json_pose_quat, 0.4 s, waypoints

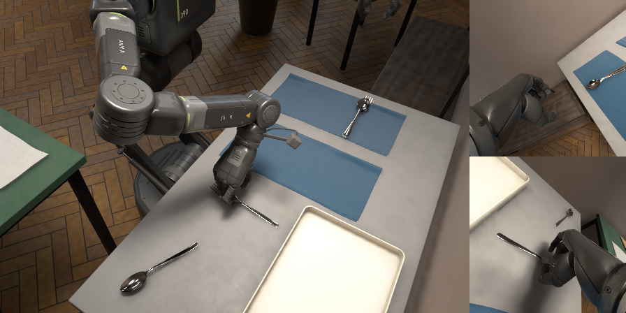R 409 -339 32, 0 0 -100, -12 -99 0, 17, tips 17 24 106, 17 69 108, 6 44 74, -10 40 66, -22 39 59. L 529 300 244, 0 0 -100, -100 6 0, 39, tips 15 -20 124, 21 -74 125, 4 -75 125, -12 -75 122, -27 -77 109. Base. Camera 640 -800 767, -30 58 -75, 88 48 1
{"right": {"position": [0.409, -0.339, 0.032], "rotation": [0.002, -0.998, 0.058, 0.000], "gripper": 0.017, "thumb": [0.017, 0.024, 0.106], "index": [0.017, 0.069, 0.108], "middle": [0.006, 0.044, 0.074], "ring": [-0.010, 0.040, 0.066], "little": [-0.022, 0.039, 0.059]}, "left": {"position": [0.529, 0.300, 0.244], "rotation": [0.002, 0.684, -0.729, 0.000], "gripper": 0.039, "thumb": [0.015, -0.020, 0.124], "index": [0.021, -0.074, 0.125], "middle": [0.004, -0.075, 0.125], "ring": [-0.012, -0.075, 0.122], "little": [-0.027, -0.077, 0.109]}, "base": [0.000, 0.000, 0.000]}

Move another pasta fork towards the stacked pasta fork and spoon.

{"right": {"position": [0.409, -0.341, 0.004], "gripper": 0.010, "thumb": [0.017, 0.028, 0.106], "index": [0.018, 0.061, 0.108], "ring": [-0.010, 0.040, 0.065], "little": [-0.022, 0.039, 0.060]}, "left": {"rotation": [0.001, 0.684, -0.729, 0.000], "gripper": 0.040, "thumb": [0.014, -0.020, 0.124], "index": [0.021, -0.074, 0.126], "middle": [0.004, -0.074, 0.125], "little": [-0.027, -0.076, 0.109]}, "base": [0.000, -0.001, 0.000]}
